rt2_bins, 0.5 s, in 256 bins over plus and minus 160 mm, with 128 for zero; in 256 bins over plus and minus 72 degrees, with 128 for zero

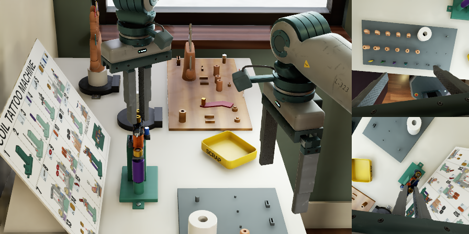R 719 -88 171, 0 -1 -100, 96 27 0, 16. L 528 196 177, 0 0 -100, 0 -100 0, 128. Base. Camera 914 925 767, -23 -83 -50, -97 25 1

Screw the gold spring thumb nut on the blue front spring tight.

0 128 128 128 129 128 57 235 128 128 128 128 128 128 0 128 128 128
